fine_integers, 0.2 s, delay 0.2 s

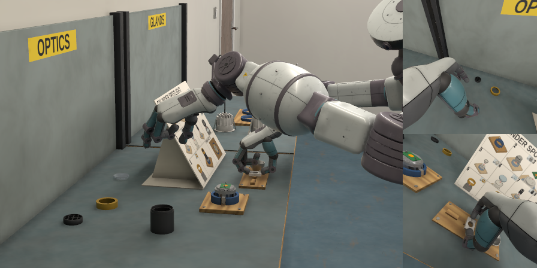R 602 -10 19, 0 0 -100, 98 21 0, 18, tips 24 31 133, 25 83 135, 9 54 89. L 721 455 224, 40 -37 -84, -69 -73 -1, 51, tips 22 -10 153, 21 -106 155, 9 -55 92. Base. Camera 149 1928 600, 30 -93 -22, -95 -31 1
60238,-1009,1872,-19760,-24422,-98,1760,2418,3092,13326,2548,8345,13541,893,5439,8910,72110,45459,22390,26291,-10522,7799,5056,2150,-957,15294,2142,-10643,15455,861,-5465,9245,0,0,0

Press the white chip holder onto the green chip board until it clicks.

60348,192,3622,-19145,-24900,-96,260,2419,3508,13231,2674,7624,13292,880,5442,8757,72110,45470,22404,26289,-10522,7802,5056,2174,-901,15320,2145,-10704,15455,862,-5466,9258,20,-17,0
